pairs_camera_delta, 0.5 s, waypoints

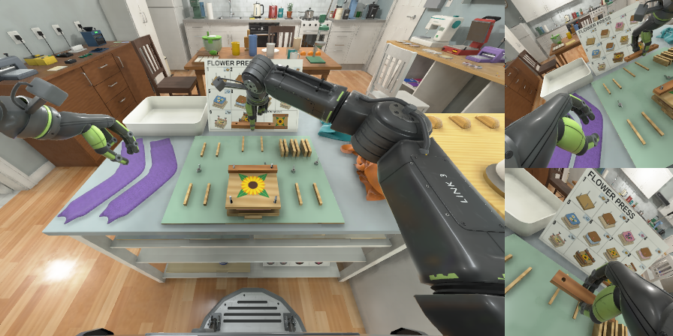R 0 -162 614, 0 69 72, 0 -72 69, 19, tips 15 27 125, 24 62 126, 7 61 126, -10 41 57, -21 41 52. L -309 -34 416, 27 67 70, 1 72 -69, 24, tips 15 -28 124, 24 -67 125, 6 -67 125, -10 -40 67, -22 -39 60. Base. Head 0 46. Camera 1257, 0 -69 -72

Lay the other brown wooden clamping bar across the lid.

R: position x=+0 y=+99 z=-96 rotation rx=-0.4 ry=-0.1 rz=+0.0 grip=-14 thumb thumb_x=+1 thumb_y=+13 thumb_z=-3 index index_x=-1 index_y=-7 index_z=-2 middle middle_x=-1 middle_y=-6 middle_z=-2 ring ring_x=-1 ring_y=+1 ring_z=-1 little little_x=+0 little_y=+1 little_z=-1 | L: position x=+0 y=+0 z=+0 grip=-1 thumb thumb_x=+0 thumb_y=+1 thumb_z=+0 index index_x=+0 index_y=+0 index_z=+0 middle middle_x=+0 middle_y=+0 middle_z=+0 ring ring_x=+0 ring_y=+0 ring_z=+0 little little_x=+0 little_y=+0 little_z=+0 | base forward=+0 left=+0 turn_left=+0.0 | head pan=+0.1 tilt=+0.0
